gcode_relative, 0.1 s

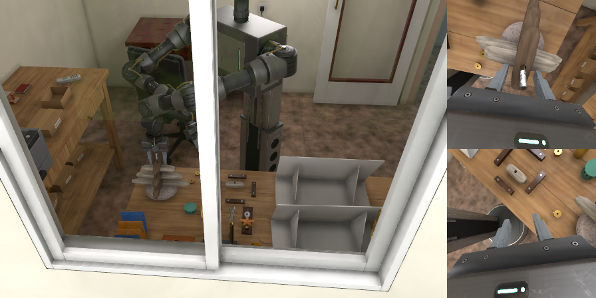R 288 8 140, -7 52 -85, 99 13 0, 46. L 521 -38 166, 1 1 -100, 70 -71 0, 53. Base. Camera 1186 1139 1323, -52 -57 -64, -74 68 -1

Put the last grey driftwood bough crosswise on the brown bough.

T2 G91 G1 X-0.3 Y0.2 Z7.6
